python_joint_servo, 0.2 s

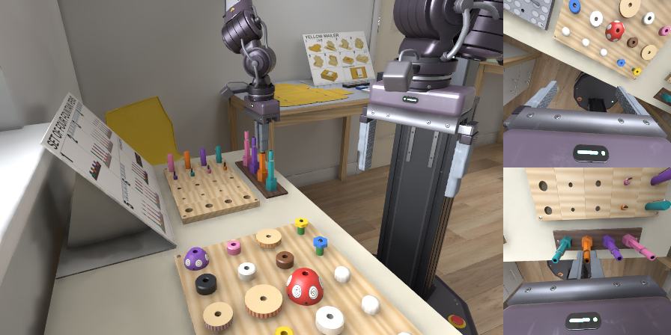R joints 35 65 -83 109 -52 -33 139, 287 -273 827, 0 0 -100, -32 -95 0, 11. L joints -4 -6 -4 106 -26 -104 29, 420 143 928, 0 0 -100, 0 -100 0, 110. Torso joints 875. Camera 856 304 1133, -61 -67 -42, -73 69 -3
right.servo_j([0.603, 1.141, -1.442, 1.906, -0.901, -0.574, 2.430])
right.gripper.move(0.011)
left.servo_j([-0.062, -0.104, -0.068, 1.848, -0.461, -1.816, 0.511])
left.gripper.move(0.110)
torso.move(0.875)

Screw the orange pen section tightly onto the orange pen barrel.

right.servo_j([0.604, 1.142, -1.441, 1.905, -0.902, -0.572, 2.429])
right.gripper.move(0.026)
